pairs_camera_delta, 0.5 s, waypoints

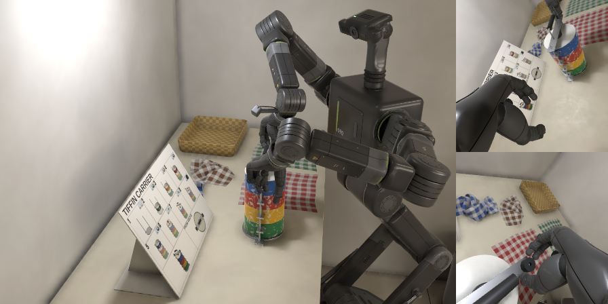R 134 -17 1590, 0 90 45, -34 -42 84, 31, tips 15 24 124, 23 69 126, 6 70 126, -10 41 65, -22 39 59. L 103 103 1221, 0 90 44, 48 39 -79, 45, tips 15 -17 124, 24 -76 126, 6 -77 125, -10 -40 66, -22 -39 60. Base. Camera 954, 0 -90 -44

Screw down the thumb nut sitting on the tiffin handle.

R: position x=-1 y=+2 z=+1 rotation rx=+0.0 ry=-21.1 rz=-10.6 grip=+1 thumb thumb_x=+0 thumb_y=-1 thumb_z=+0 index index_x=+0 index_y=+1 index_z=+0 middle middle_x=+0 middle_y=+1 middle_z=+0 ring ring_x=+0 ring_y=-1 ring_z=+1 little little_x=+0 little_y=+0 little_z=+0 | L: position x=+0 y=+0 z=+0 rotation rx=-0.1 ry=+0.0 rz=+0.0 grip=+1 thumb thumb_x=+0 thumb_y=+1 thumb_z=-1 index index_x=+0 index_y=+0 index_z=+0 middle middle_x=+1 middle_y=+0 middle_z=+0 ring ring_x=+0 ring_y=+0 ring_z=+0 little little_x=+0 little_y=+0 little_z=+0 | base forward=+0 left=+0 turn_left=+0.0
